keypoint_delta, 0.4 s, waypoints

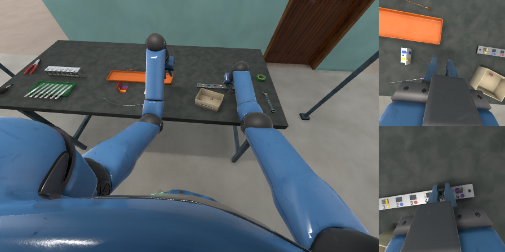R 252 586 702, 5 83 56, 100 0 -8, 17. L -118 475 655, 5 90 43, 99 0 -12, 26. Camera 616, 0 84 54, 100 0 0

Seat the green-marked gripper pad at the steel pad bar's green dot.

R500498500485501502515501499 L500500501
